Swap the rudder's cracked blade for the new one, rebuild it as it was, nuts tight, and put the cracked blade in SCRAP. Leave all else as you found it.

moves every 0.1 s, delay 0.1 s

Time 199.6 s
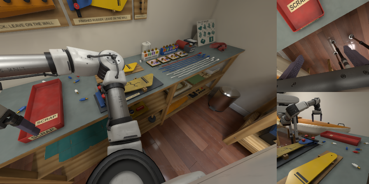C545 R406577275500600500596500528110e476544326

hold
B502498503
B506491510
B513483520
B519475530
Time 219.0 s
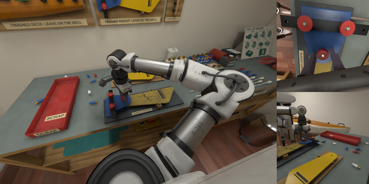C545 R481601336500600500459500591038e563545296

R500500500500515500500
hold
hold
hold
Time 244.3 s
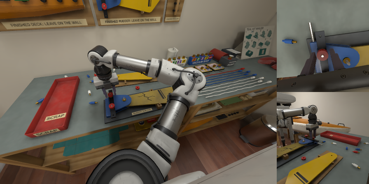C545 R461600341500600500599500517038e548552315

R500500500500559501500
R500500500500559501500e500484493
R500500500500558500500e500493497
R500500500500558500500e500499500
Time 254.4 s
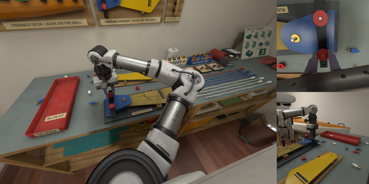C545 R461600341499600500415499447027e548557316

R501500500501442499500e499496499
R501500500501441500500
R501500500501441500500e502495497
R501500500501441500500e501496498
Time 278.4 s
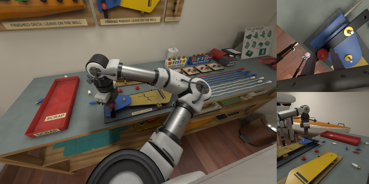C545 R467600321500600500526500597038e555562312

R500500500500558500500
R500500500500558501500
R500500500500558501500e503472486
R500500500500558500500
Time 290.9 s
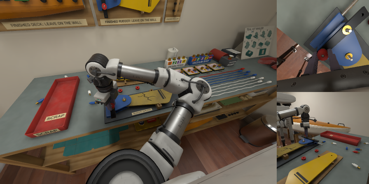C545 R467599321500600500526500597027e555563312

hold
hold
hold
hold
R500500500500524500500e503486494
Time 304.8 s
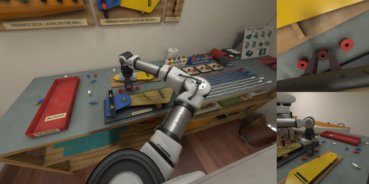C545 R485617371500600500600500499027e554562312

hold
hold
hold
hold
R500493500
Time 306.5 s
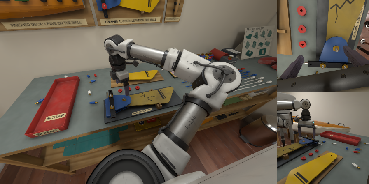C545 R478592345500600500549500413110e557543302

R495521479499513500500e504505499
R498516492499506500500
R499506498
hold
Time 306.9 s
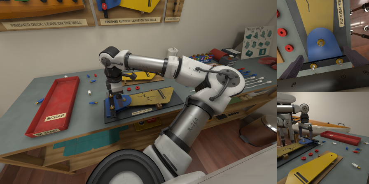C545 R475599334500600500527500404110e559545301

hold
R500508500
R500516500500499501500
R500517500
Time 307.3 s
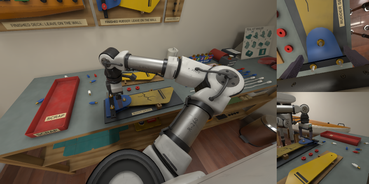C545 R475601334500600500527500404110e560546301

R500513500500500500500
hold
R500502500
hold
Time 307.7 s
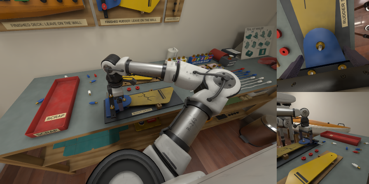C545 R475605334500600500528500404110e560548302

R500500500500500500460
R500500500500500500460
R500500500500500500460
hold
R500500500500500500490
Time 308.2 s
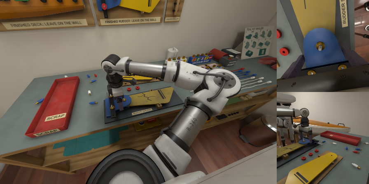C545 R475605334500600500528500404103e560548302

R500500500500500500490
R500500500500500500490
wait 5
R500498500
R500495500
R499486500
R499477500
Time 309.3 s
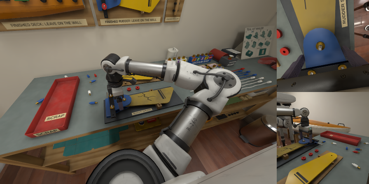C545 R475604334500600500528500404103e560547301

R500472500
R501475500
R500484500
hold
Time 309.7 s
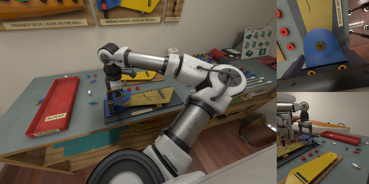C545 R475594334500600500528500404103e559543300

hold
hold
R487499495e492502509
R473498490e483509522
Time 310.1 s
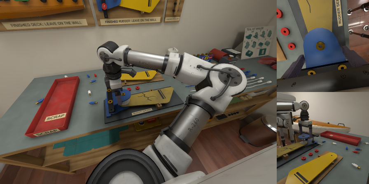C545 R474594334500600500527500404103e559543300

R463498486e476505526
R461499485
R461499485e470496522
R461499486e467506526
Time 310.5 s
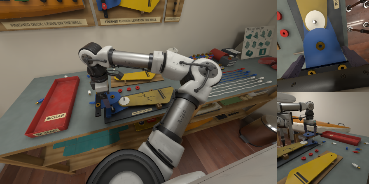C545 R457593328500600500527500404103e546543312

R460499486e465506525
R460500485e464497519
R460501485e464493515
R462505486e463504518
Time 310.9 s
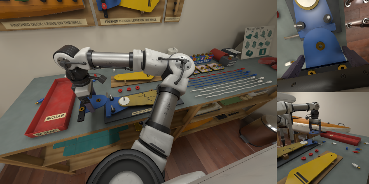C545 R443593322500600500527500404103e535544319

R467515488e467517520
R474525491e474521517
R484534494e485518511
R493538497e494516507
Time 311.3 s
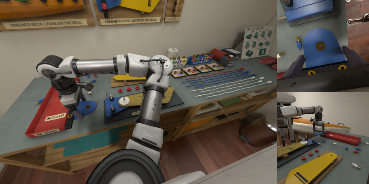C545 R430603318500600500528500404103e520550328

R498536499
R500531500
R501521501
R501513500500500500510
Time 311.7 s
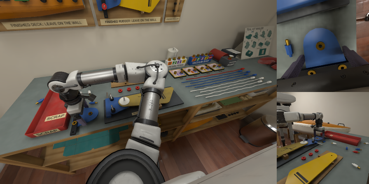C545 R429617317500600500528500404103e519556329

R500505500
hold
hold
hold
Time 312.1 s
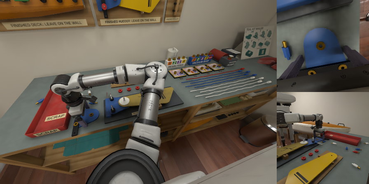C545 R429618318500600500528500404110e519556330

hold
R500490499
R500479499500500500470
R500467500
R502461501
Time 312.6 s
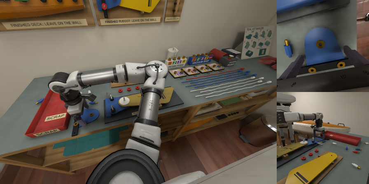C545 R429614317500600500528500404110e519554329

R509455503
R519455506
R534467512
R546483517
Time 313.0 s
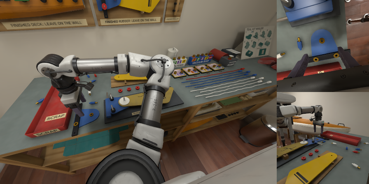C545 R434594319500600500528500404080e527546324

R552495519
R553499519
R554500519
R554501519e545502468
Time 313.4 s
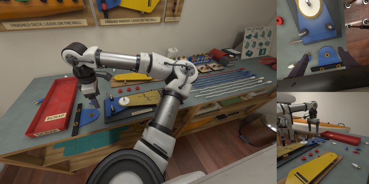C545 R453592326500600500528500404080e542550318

R553503519e541499465
R550506518e535507470
R537516514e525516481
R522523508
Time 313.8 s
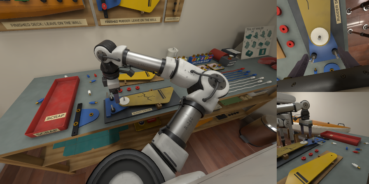C545 R477593335500600500527500404080e562554303

R509517503
R503506501
hold
hold
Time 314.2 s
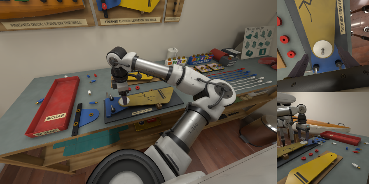C545 R481599336500600500528500404080e564557302

R499509500
R499518500
R499519500
R500513500
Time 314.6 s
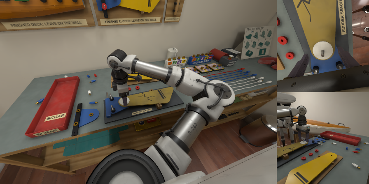C545 R481603336500600500528500404080e564559302

R500506500
hold
hold
R500500500500500500460
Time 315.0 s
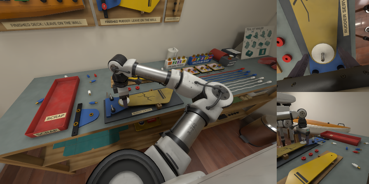C545 R481606336500600500528500404080e564560302

R500500500500500500460
R500500500500500500460
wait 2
R500500500500500500460
R500500500500500500490
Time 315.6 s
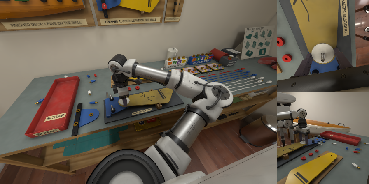C545 R481606336500600500528500404059e564560302

R500500500500500500490
R500500500500500500490
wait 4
R500490500
R500479500
R500474500
R498476500
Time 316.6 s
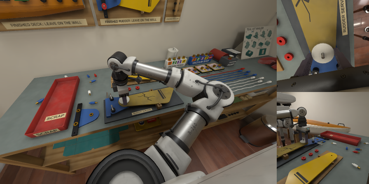C545 R481602336500600500528500404059e564558302

R491479505
R481482512
R469488519
R461495524
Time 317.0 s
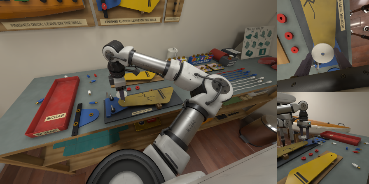C545 R476592339500600500528500404059e556552308

R457499526
R456500526
R456500526
R456500527
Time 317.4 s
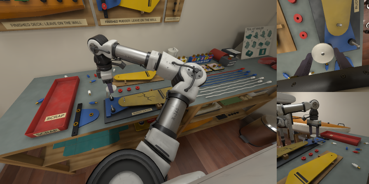C545 R458591350500600499527499404059e539549320

R457501527
R458504526
R462516524
R469528520
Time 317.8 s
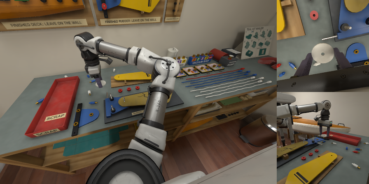C545 R442592360500600499528499404059e525549326

R481541512
R492547505
R498543502
R500534501
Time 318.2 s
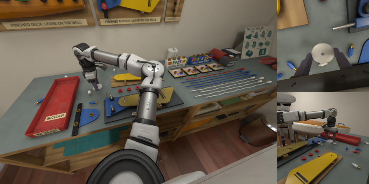C545 R433607365500600500528500404059e517557330

R501522500
R501512500500500500517
R500505500
hold
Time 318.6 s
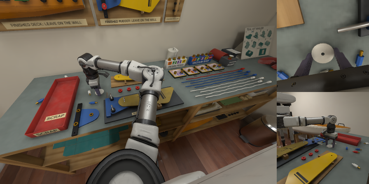C545 R433618366500600500528500404059e517562331

hold
hold
hold
hold
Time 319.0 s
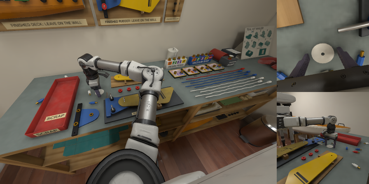C545 R433618366500600500528500404076e517562331

hold
R501493500
R501484500500500500534
R500471500
R501463499
R506455498
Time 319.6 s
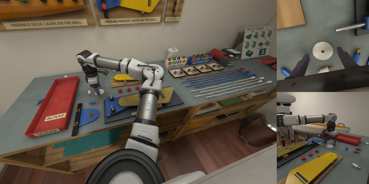C545 R433609366500600500528500404078e517556330

R514453496
R530463492
R544479488
R552492487
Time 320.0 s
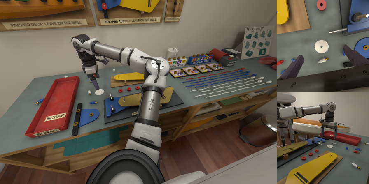C545 R439594364500600500528500404110e522550327

R554497486
R554500486
R554501486
R554501486
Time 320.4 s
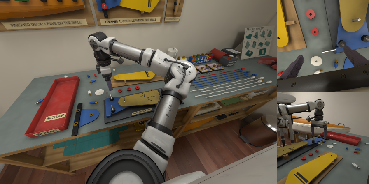C545 R462591358500600500528500404110e542550318

R554501485
R554500485e540501463
R554500486e537494458
R555500486e534497457
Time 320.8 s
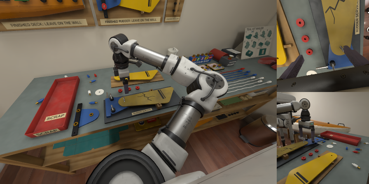C545 R484592352500600500528500404110e560552304

R555501486e532506458
R554503486e529509458
R551506487e523497455
R538514490e516497465
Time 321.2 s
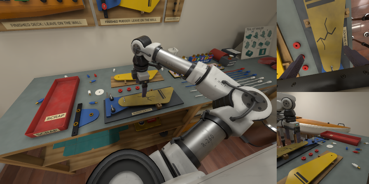C545 R510592345500600500528500404110e575552281

R522521494e510505480
R509517498e505506492
Re502503498
hold
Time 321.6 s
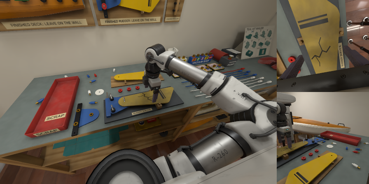C545 R518599343500600500528500404110e578553275

hold
R498507500
R497513500
R497515499
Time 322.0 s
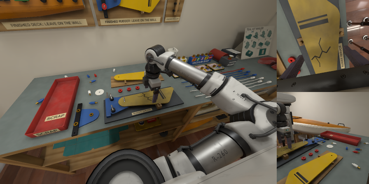C545 R518600343500600500528500404110e578554276

R497514500
R498513500
R499512500
R500507500
